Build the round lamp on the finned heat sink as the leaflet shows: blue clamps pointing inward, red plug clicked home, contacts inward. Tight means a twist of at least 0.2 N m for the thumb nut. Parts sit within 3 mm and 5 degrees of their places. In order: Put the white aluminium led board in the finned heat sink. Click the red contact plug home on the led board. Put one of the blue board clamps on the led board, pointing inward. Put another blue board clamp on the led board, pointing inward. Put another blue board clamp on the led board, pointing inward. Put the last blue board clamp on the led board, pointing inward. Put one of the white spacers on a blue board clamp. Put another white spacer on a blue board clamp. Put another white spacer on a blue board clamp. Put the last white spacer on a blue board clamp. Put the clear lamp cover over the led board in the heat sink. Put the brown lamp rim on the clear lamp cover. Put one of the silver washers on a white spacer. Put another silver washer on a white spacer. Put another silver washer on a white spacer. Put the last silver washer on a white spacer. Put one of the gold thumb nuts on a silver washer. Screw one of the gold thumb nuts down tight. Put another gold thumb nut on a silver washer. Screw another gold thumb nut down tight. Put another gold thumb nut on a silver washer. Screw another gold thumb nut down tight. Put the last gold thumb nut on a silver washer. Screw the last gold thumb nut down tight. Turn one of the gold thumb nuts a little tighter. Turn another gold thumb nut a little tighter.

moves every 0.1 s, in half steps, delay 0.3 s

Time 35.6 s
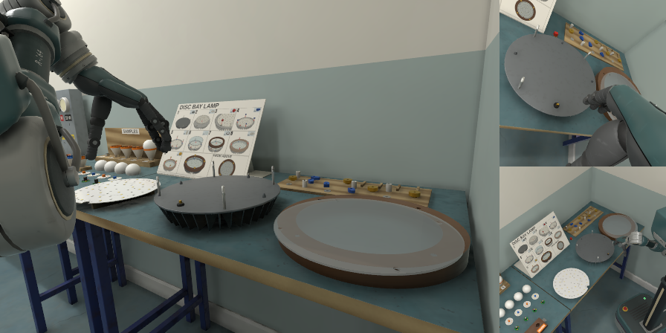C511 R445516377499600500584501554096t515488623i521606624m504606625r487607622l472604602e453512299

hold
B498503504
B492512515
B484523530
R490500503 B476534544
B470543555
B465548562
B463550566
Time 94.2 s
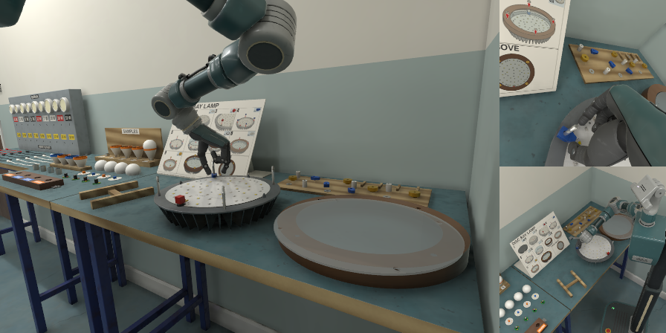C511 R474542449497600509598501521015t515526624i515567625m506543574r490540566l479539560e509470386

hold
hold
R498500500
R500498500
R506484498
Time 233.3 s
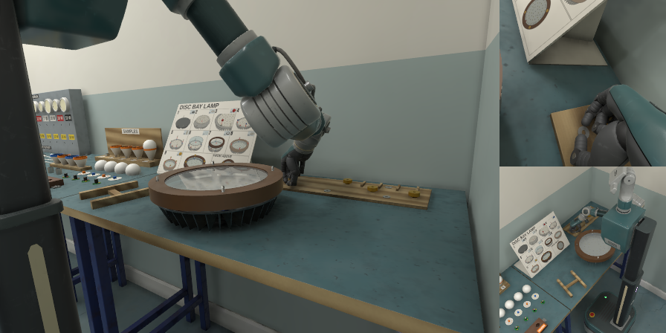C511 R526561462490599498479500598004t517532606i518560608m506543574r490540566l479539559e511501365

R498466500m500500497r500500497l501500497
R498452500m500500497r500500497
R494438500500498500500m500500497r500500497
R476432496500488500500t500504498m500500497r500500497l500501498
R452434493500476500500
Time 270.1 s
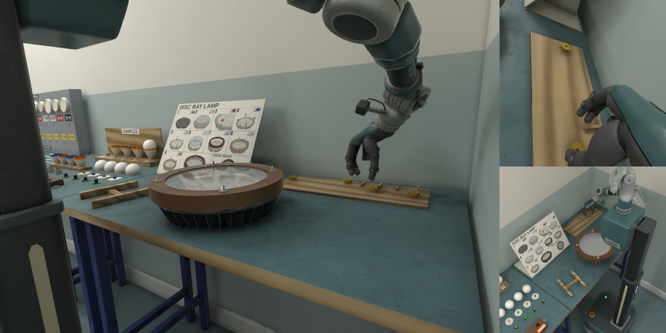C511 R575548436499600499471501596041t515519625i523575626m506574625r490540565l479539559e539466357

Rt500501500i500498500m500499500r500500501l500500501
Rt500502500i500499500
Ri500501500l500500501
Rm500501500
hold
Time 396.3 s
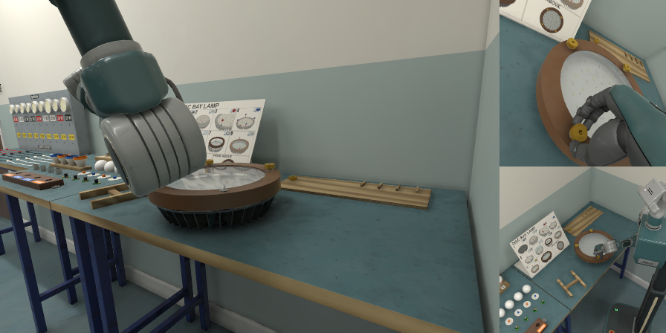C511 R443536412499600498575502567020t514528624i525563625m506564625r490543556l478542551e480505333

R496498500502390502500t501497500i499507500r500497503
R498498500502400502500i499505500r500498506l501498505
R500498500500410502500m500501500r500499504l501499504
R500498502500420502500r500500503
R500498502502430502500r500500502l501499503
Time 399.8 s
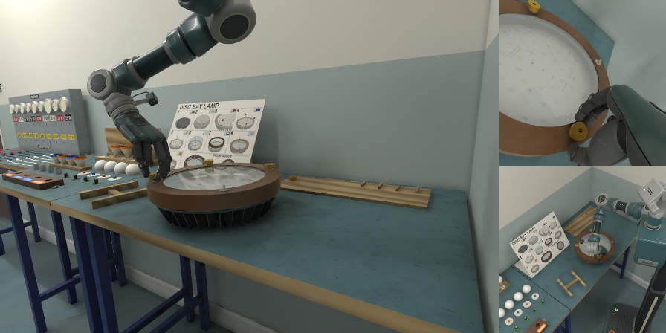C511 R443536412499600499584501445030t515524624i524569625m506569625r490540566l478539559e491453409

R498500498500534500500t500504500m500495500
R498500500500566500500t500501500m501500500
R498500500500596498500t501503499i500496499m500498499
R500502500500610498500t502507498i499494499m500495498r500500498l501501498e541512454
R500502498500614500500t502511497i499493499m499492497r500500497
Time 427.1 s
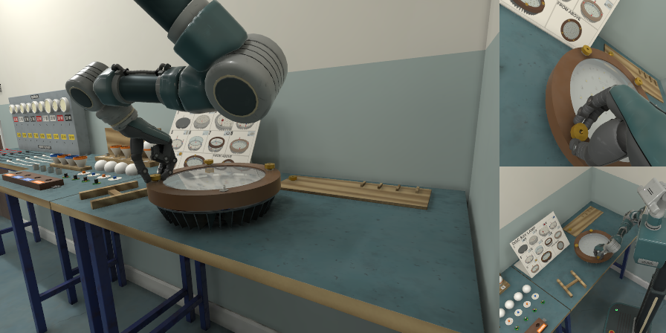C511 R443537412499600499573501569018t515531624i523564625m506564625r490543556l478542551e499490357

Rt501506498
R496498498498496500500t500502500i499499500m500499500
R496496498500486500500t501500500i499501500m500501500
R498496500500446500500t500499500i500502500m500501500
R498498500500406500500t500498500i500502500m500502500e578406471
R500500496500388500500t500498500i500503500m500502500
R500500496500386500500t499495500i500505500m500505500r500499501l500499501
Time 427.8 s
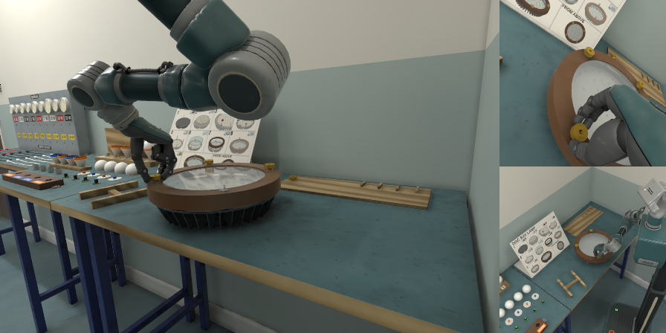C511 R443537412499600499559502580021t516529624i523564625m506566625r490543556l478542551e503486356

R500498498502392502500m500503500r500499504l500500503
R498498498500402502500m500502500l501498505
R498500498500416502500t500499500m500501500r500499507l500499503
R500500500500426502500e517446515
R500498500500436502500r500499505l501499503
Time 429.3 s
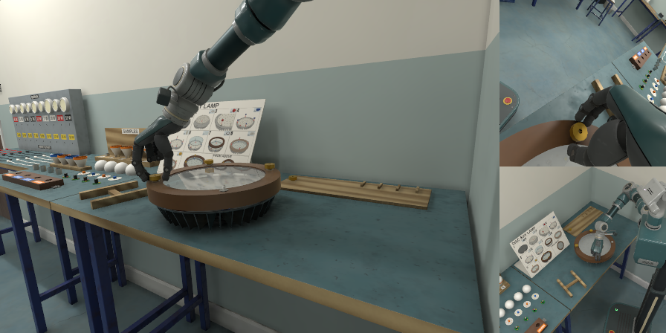C511 R444537412500600498400500506032t515523625i524570625m506570625r491540566l479539560e520449366

R496498498500384500500e454508593
R496498498500384500500
R496500498500384498500e442502589
R498500498502382498500
R498500500502382498500e441494572
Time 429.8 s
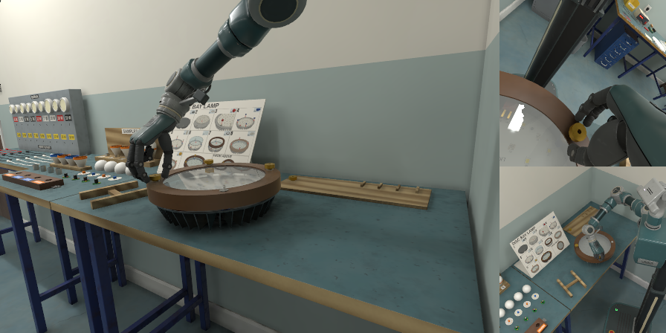C511 R443536412499600499443498418032t515523625i524570625m506570625r491540566l479539560e509452389

R498500498500384498500
R498500498502384498500e444488557
R498500498502382498500
R498498498502390498500
R496500498500432498500
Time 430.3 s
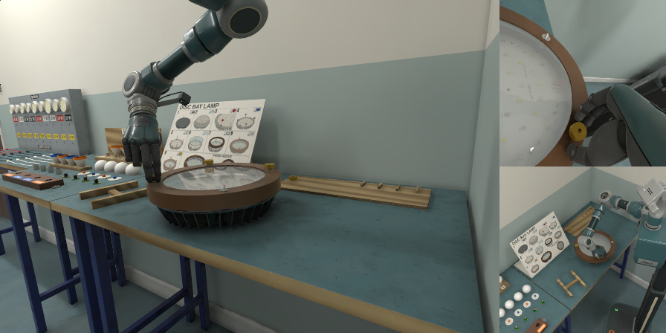C511 R443537412499600499545499411032t515523625i524570625m506570625r491540566l479539560e494450407

R498500498500476500500
hold
hold
Rt500503500i500498500m500497500
R496500498t500506500i500495500m500495500
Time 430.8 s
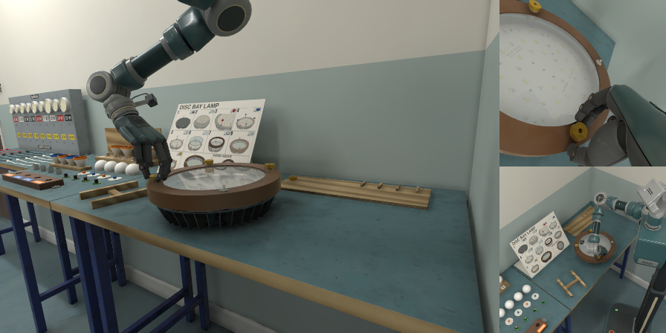C511 R444536412499600499584500446032t515523625i524570625m506570625r491540566l479539560e489448412

R498500498500504498500m500495500
R498500498500510500500t500505500i500495500m500495500
R498500498500520500500t500505500i500495500m500495500
R498500498500534500500i500495500m500499500
R498502500500564500500t500503499i500499500m500499499e521506481
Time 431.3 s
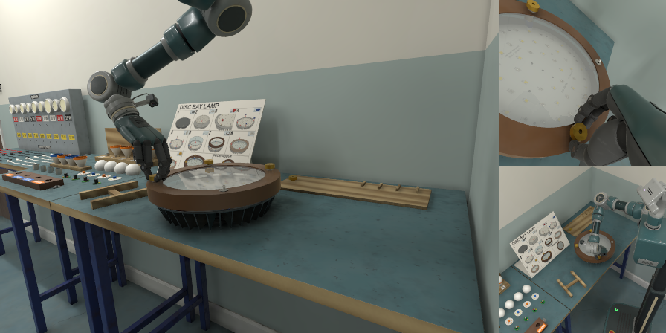C511 R444537412499600499582500443022t515529625i524565625m506566625r491540566l479539560e489448411

R498502500500594500500t501507498i499498499m500496498r500500498l500500498
R498502500500608500500t502511496i499496498m500494497r500500497
R500502498500612500500l501500497e552512445
R500500496500612500500r500500497
R498500498500612500500r500500497l501501497
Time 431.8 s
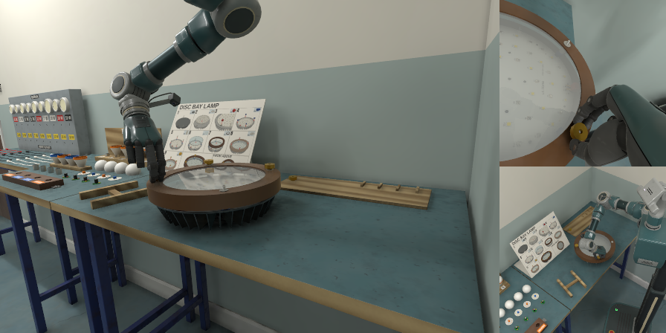C511 R444537412500600499529499404019t515531624i524564625m507565625r491540564l479539558e496451405

R498500496500612500500e557502421
R498500496500608500500m499495499r499500497l500500498
R498500498500594500500r499500497l500500498
R498500498500580502500e536490432
R498500496502572500500
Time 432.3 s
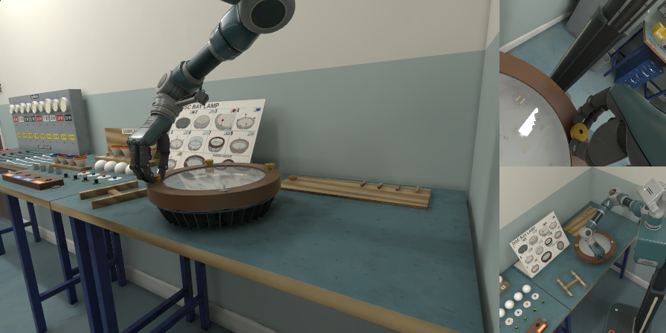C511 R444537412500600498432499426018t515531624i524563625m506564625r491540560l479540555e511452386

R496500496500568500500r500501498l500501498
R496500498500564500500
R496500498500558500500
R496500496502550500500
R496500498500544500500t503510498r500502499l500501499
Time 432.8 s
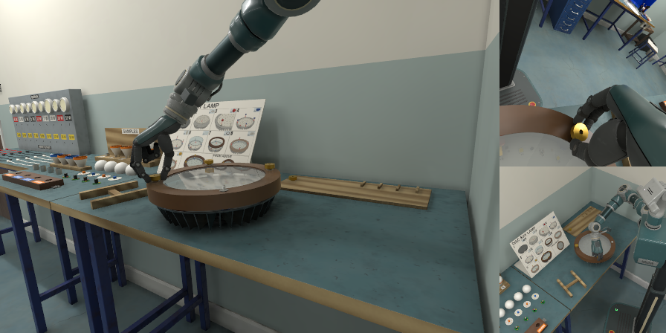C511 R444537412499600498401499486018t515531624i524563625m506564625r490541557l479541552e518450370

R496500498500540500500e510488475
R496500498500538498500t503508498i499497499m500496498
R498500498500538498500t503510497
R498500498500538500500t502509498
R496500498500538500500t502508498
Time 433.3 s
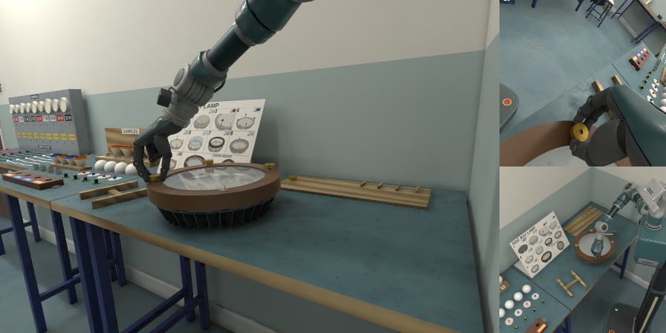C511 R444537412499600499404500527018t515530624i524563625m506564625r490543556l478542551e521448362

R496500498500536500500
R496500498500536500500
R496500498500536500500
R496500498500536500500t504510498i499496499
R496500498500536500500
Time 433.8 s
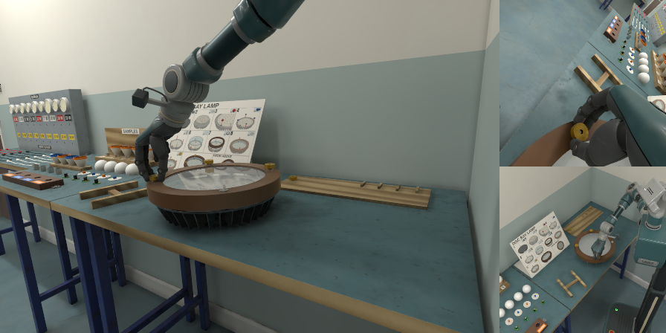C511 R444537412499600499418500557018t514531624i524563625m506564625r490543556l478542551e521450356

R496500498500536500500
R496500498500536498500t504510497
R498500500500536498500
R498500500500536500500
R498500500500538500500
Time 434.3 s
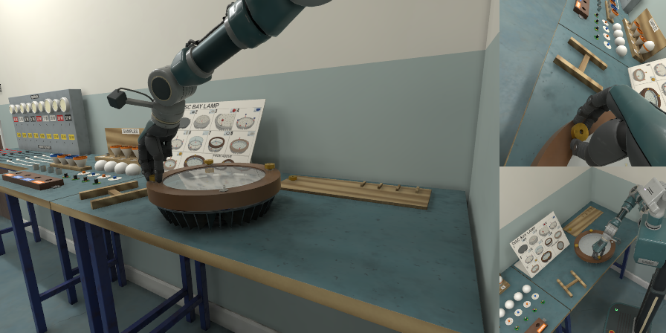C511 R443537411499600499441501581018t514531624i524563625m506564625r490543556l478542551e521455351

R496498500500538500500
R498498500502524500500
R498500500502510500500
hold
hold
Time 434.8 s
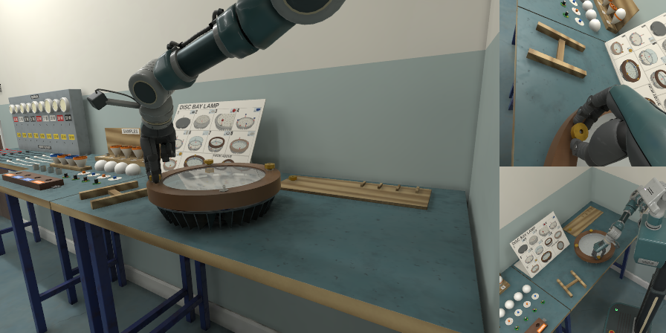C511 R443537412498600499468500595018t514531624i524563625m506564625r490543556l478542551e519460349

Rt503507498m500496499
Rt501502500i500499500m500499500
Rt500499500i500501500m500501500
Rt500499500i500502500m500502500
Rt500499500i500502500m500502500
Rt500498500i500503500m500503500
Rt500494500i500506500m500506500r500499502l500499501
R496496498t501492500m500505500r500497503
R496484498t501492500r500498506l500499504e504486504
R498468498t501497500r500499504l501497505
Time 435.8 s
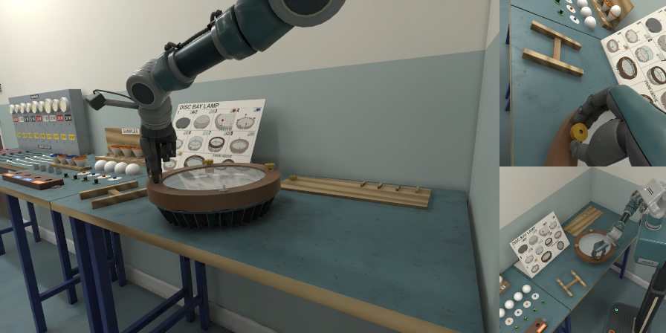C511 R443537412499600499469500595024t514528624i524566625m506567625r490543556l478542551e519461349

R500454500r500500503l501499506
R508452504498502498500t500501500r500500502
R539468524500512498500i500501500r500500502l500501503
R569490544500522500500m501501500r500500502l500500502
R591504558500528500500r500500502
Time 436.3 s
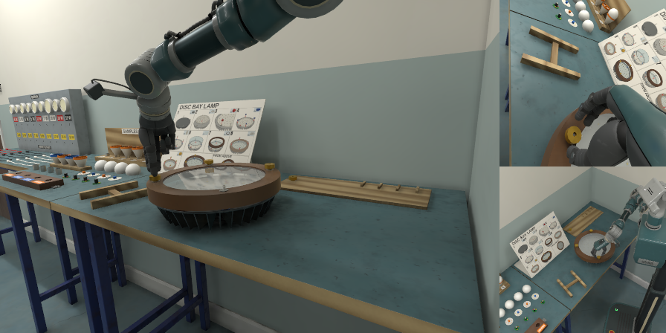C511 R444530412499600499469500595036t515521624i524571625m506571625r490540562l479539557e521456349

R598508562500532500500r500500502
R598508564500532500500r500500502
R598508562500532498500
R598506562500532498500
R598506562500532498500
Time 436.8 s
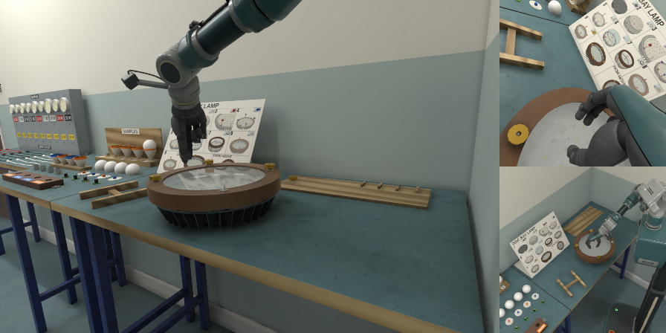C511 R465529426499600499492501600036t515521624i524572625m507572625r490540565l478539559e522450347

R598508562500532498500
R598508562500532498500e498502528
R598508562500532498500
R598506562502530498500
R596510560502530498500
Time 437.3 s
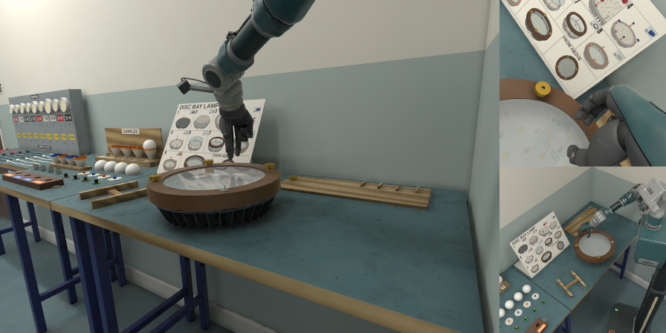C511 R492532443499600498522502598036t515521624i524572625m507572625r490540566l478539559e522451352

R592514562500530498500
R578526563500524498500
R564540564500520498500
R546550559500514498500
R531552550
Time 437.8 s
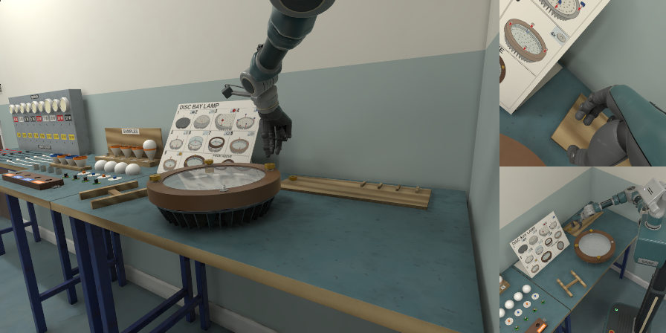C511 R519535461499600498548502588036t515521624i524572625m507572625r490540566l478539559e518457365

R516546537502502498500
R506536524
R501520512
hold
hold
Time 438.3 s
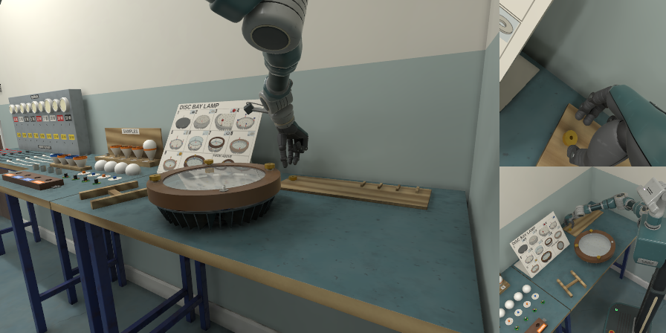C511 R529548475499600498555502583036t515521624i524572625m507572625r490540566l478539559e509465379

hold
R503510488
R509522481498502498500
R511528483
R505528490
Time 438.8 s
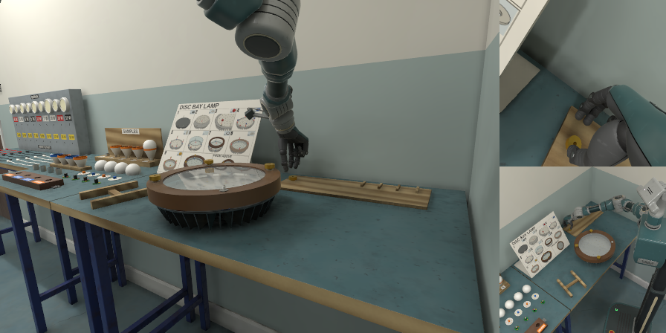C511 R529550476500600498555501584036t515521624i524572625m507572625r490540566l478539559e508466380

R500528494
R498524496
R496512498e493502512
Rt501504500m500499500
Rt501507499i500498500m499497499r500500498l501500498
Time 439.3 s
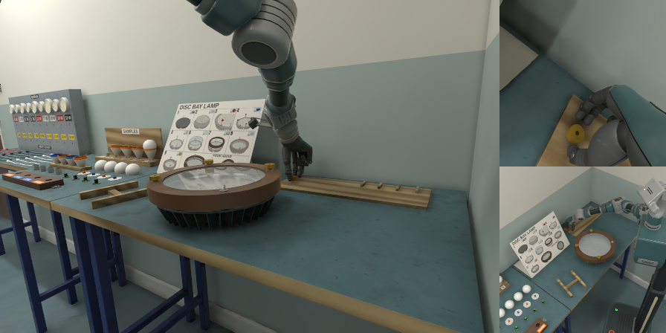C511 R532557473501600498556501583036t515521624i524571625m507572625r490540566l478539559e506470381

Rt501512498i499496500m499495499r500500497
Rl501500497
R496506494t501508499i499496500m500496500r500500497
R495500492t500505500i500496500m500497500r500500497l500500498
Ri500495500m500497500r500500497l500500498
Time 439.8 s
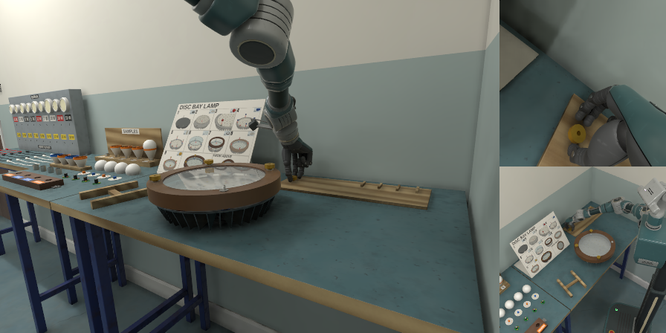C511 R532558473500600498556501583026t515528623i523570625m506569624r490540564l479539558e506469382

Rt500504499i500493499m500497499r500500497l500500498
Rt501505499i500493499m500496500r500500497l500501498
Rt501506499i499493499l500501498
Rr500501498l500501498
Rt501508498i499493499m500497499l500501498
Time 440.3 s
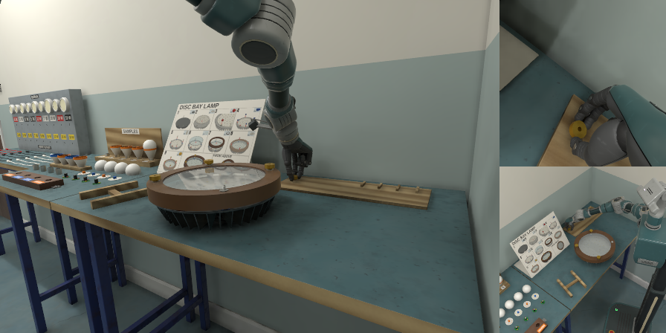C511 R532557473501600498556501583019t515533623i524568625m506565624r490540560l479539554e507469381

Rt501509498
Ri499492498m500497499r499501499l500501499
hold
R496500496
R496484496t502509497m500497499r500502499
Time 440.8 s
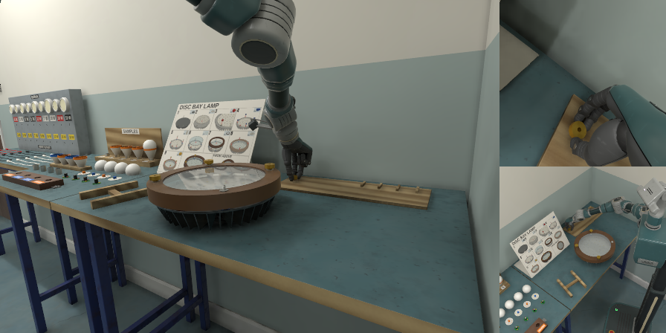C511 R532557473501600498556501583017t515533624i524567626m506563624r490541557l478541551e507469381

R496464496
R496436496
R491420491500496500500
R474422472500480500500
R453438449500462502500
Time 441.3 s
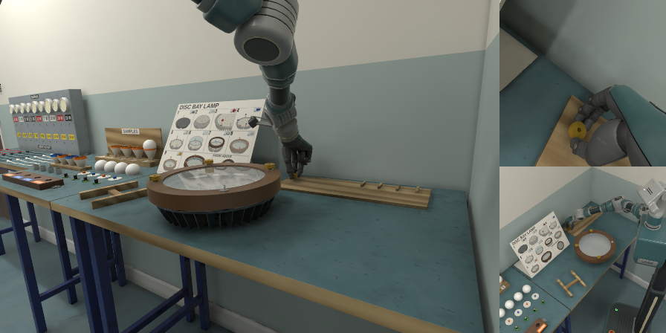C511 R532553473501600497556502583017t515533624i524566625m506563624r490543556l478542551e510465378

R434458428500446502500
R423472415500438502500
R418480409500434502500
R416480409500432502500
R416480409498432502500
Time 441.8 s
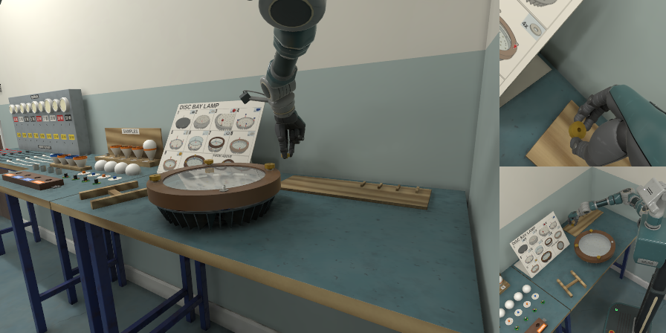C511 R521537461501600498528502596017t515532624i524566625m506563624r490543556l478542551e520454359

R416480409498432502500
R416480409500432502500
R418480409500432502500
R417478411500432502500
R417478411500432502500t503510497
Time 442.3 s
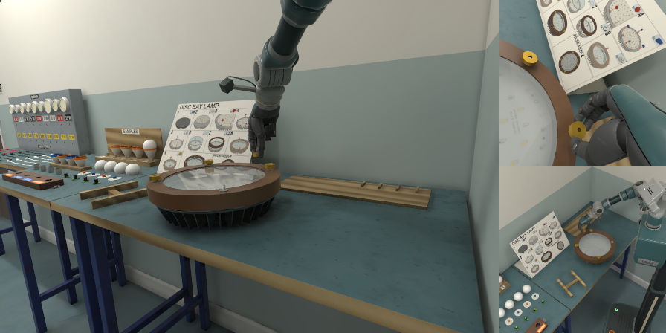C511 R500531437501600498467502594017t515532624i524566625m506563624r490543556l478542551e523443342

R423482419498438502500
R434488430498448502500
R457502455500466502500
R477514477500482502500
R491514491
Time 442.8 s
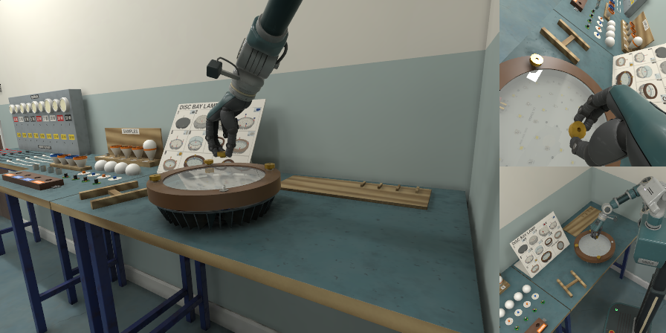C511 R480525414501600499420501560017t516532624i524566625m506563624r490543556l478542551e523437334

R496506498498498502500
hold
R496498498
B500500499
B501502490
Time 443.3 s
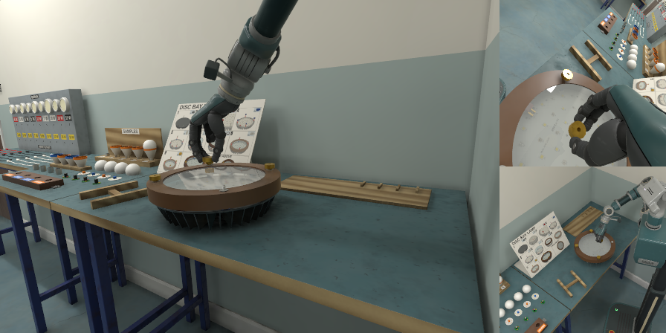C511 R476527409499600498413500549017t516532624i524566625m506563624r490543556l478542551e523438335

B501505475
B502508457
Rt501510497m500498500 B502511443
B503513435
B502513434
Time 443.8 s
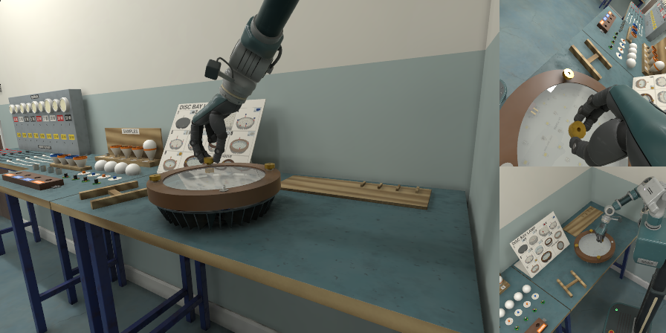C511 R478527406499600498416500554017t516532624i524566625m506563624r490543556l478542551e521438327

B502512438
B502510448
B502507462
B501503479
hold
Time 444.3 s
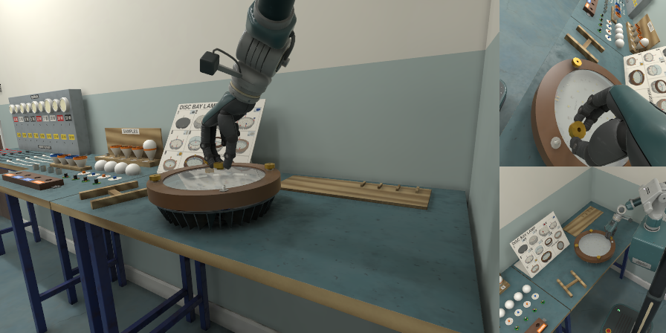C511 R485527388499600499430500572017t516533624i524566625m506563625r490543556l478542551e509438301

hold
hold
hold
hold
R502498500
